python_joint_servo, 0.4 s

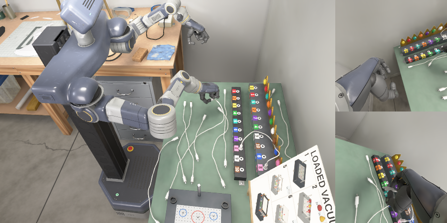R joints 12 94 -105 95 43 -57 61, 530 61 137, 29 -11 -95, 77 62 16, 1, tips 18 34 106, 19 56 108, 7 45 63, -10 43 56, -22 42 51. L joints 86 76 -59 110 79 -84 33, 441 352 258, 4 -25 -97, -98 -17 0, 17, tips 17 -24 106, 17 -69 108, 6 -44 74, -10 -40 66, -21 -39 60. Torso joints 553. Base. Camera 533 -791 1032, -18 64 -74, 98 15 -11
right.servo_j([0.206, 1.649, -1.835, 1.654, 0.750, -0.993, 1.066])
right.gripper.move(0.001)
right.move_thumb(0.018, 0.034, 0.106)
right.move_index(0.019, 0.056, 0.108)
right.move_middle(0.007, 0.045, 0.063)
right.move_ring(-0.010, 0.043, 0.056)
right.move_little(-0.022, 0.042, 0.051)
left.servo_j([1.494, 1.326, -1.037, 1.921, 1.382, -1.469, 0.572])
left.gripper.move(0.017)
left.move_thumb(0.017, -0.024, 0.106)
left.move_index(0.017, -0.069, 0.108)
left.move_middle(0.006, -0.044, 0.074)
left.move_ring(-0.010, -0.040, 0.066)
left.move_little(-0.021, -0.039, 0.060)
torso.move(0.553)
base.move(0.000, 0.000, 0.000)

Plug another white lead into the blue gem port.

right.servo_j([0.520, 1.712, -1.953, 1.736, 0.463, -0.640, 0.788])
right.gripper.move(0.000)
right.move_thumb(0.018, 0.040, 0.103)
right.move_index(0.020, 0.050, 0.105)
right.move_ring(-0.011, 0.043, 0.056)
right.move_little(-0.021, 0.041, 0.051)
left.servo_j([1.494, 1.324, -1.039, 1.920, 1.380, -1.467, 0.570])
torso.move(0.554)
